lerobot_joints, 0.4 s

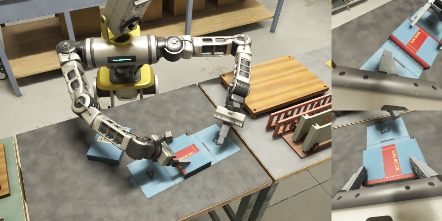R joints 79 -12 -67 33 -66 79 -76, 486 192 846, -34 73 -59, 91 42 0, 109. L joints 63 92 -64 111 -75 44 -20, 466 357 864, 61 -41 -68, -56 -83 0, 0. Torso joints 252. Base. Camera 1224 46 1804, -70 9 -70, 11 99 2
{"right_j1.pos": 78.7, "right_j2.pos": -12.4, "right_j3.pos": -66.8, "right_j4.pos": 33.2, "right_j5.pos": -65.6, "right_j6.pos": 78.7, "right_j7.pos": -76.1, "right_grip.pos": 100, "left_j1.pos": 62.9, "left_j2.pos": 91.8, "left_j3.pos": -63.6, "left_j4.pos": 111.3, "left_j5.pos": -74.7, "left_j6.pos": 43.7, "left_j7.pos": -20.5, "left_grip.pos": 0, "t1.pos": 251.8, "forward.pos": 0.0, "left.pos": 0.0, "turn_left.pos": 0.0}

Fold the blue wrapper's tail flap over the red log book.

{"right_j1.pos": 78.1, "right_j2.pos": -12.8, "right_j3.pos": -67.9, "right_j4.pos": 32.3, "right_j5.pos": -66.9, "right_j6.pos": 78.3, "right_j7.pos": -76.7, "right_grip.pos": 100, "left_j1.pos": 59.8, "left_j2.pos": 100.4, "left_j3.pos": -64.4, "left_j4.pos": 115.5, "left_j5.pos": -87.0, "left_j6.pos": 39.0, "left_j7.pos": -2.0, "left_grip.pos": 0, "t1.pos": 250.9, "forward.pos": 0.0, "left.pos": 0.0, "turn_left.pos": 0.0}
